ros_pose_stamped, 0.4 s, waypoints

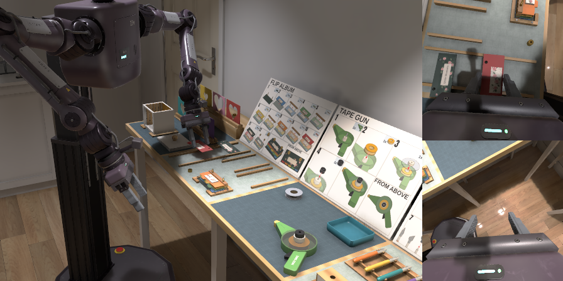R 372 -433 145, 47 17 -87, 35 -94 0, 71. L 322 204 53, 34 -31 -89, -68 -74 0, 49. Camera 899 -1435 771, -29 88 -38, 95 31 0
right_pose: {position: {x: 0.3717, y: -0.4325, z: 0.1450}, orientation: {x: -0.951, y: -0.170, z: -0.253, w: 0.046}}
right_gripper: {position: 0.0712}
left_pose: {position: {x: 0.3224, y: 0.2037, z: 0.0529}, orientation: {x: 0.906, y: -0.352, z: 0.220, w: 0.088}}
left_gripper: {position: 0.0494}

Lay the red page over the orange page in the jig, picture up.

right_pose: {position: {x: 0.3717, y: -0.4326, z: 0.1450}, orientation: {x: -0.951, y: -0.170, z: -0.253, w: 0.046}}
left_pose: {position: {x: 0.3229, y: 0.2038, z: 0.0677}, orientation: {x: 0.905, y: -0.352, z: 0.220, w: 0.088}}
left_gripper: {position: 0.0467}
